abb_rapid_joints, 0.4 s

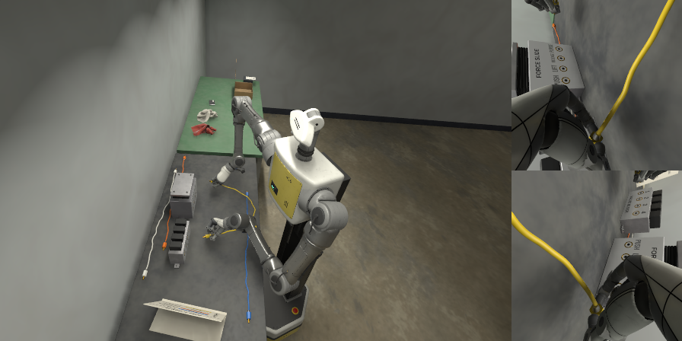R joints -13 95 -72 112 -72 -46 90, 248 -538 927, 39 -57 -72, 71 69 -16, 3, tips 18 38 122, 20 66 123, 7 49 67, -11 47 60. L joints 19 8 -79 105 -16 -66 -16, 408 -152 926, 68 12 -72, 0 99 16, 2, tips 18 -40 122, 18 -67 123, 7 -49 67, -11 -47 60. Torso joints 915. Base. Camera 642 624 2108, -39 -65 -65, -90 43 10
T_ROB_R: MoveAbsJ [-13.3,95.0,-72.5,112.0,-71.9,-45.9,90.5], vmax, fine, tool0;
T_ROB_R: g_MoveTo 2.7;
T_ROB_R: Set_thumb [17.6,38.2,122.1];
T_ROB_R: Set_index [19.7,65.5,122.8];
T_ROB_R: Set_middle [6.8,48.6,67.4];
T_ROB_R: Set_ring [-10.8,46.7,59.9];
T_ROB_L: MoveAbsJ [18.5,7.7,-79.0,104.8,-15.5,-65.7,-15.8], vmax, fine, tool0;
T_ROB_L: g_MoveTo 1.9;
T_ROB_L: Set_thumb [17.9,-39.7,121.6];
T_ROB_L: Set_index [18.4,-66.7,122.7];
T_ROB_L: Set_middle [7.0,-49.0,67.0];
T_ROB_L: Set_ring [-10.8,-47.1,60.1];
Set_torso [915.3];
Set_base [0.0,0.0,0.0];

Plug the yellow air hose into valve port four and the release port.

T_ROB_R: MoveAbsJ [-4.6,92.3,-69.8,114.0,-70.4,-30.9,79.4], vmax, fine, tool0;
T_ROB_R: g_MoveTo 0.0;
T_ROB_R: Set_thumb [22.6,70.9,103.5];
T_ROB_R: Set_index [25.7,36.5,103.8];
T_ROB_R: Set_middle [6.9,48.9,66.6];
T_ROB_R: Set_ring [-10.8,47.1,59.5];
T_ROB_L: MoveAbsJ [29.8,8.3,-79.1,101.4,3.6,-57.4,-25.6], vmax, fine, tool0;
T_ROB_L: g_MoveTo 0.0;
T_ROB_L: Set_thumb [21.8,-71.3,103.8];
T_ROB_L: Set_index [25.4,-36.7,103.7];
T_ROB_L: Set_middle [7.0,-48.4,66.3];
T_ROB_L: Set_ring [-10.8,-47.4,59.3];
Set_base [-0.1,0.0,0.0];
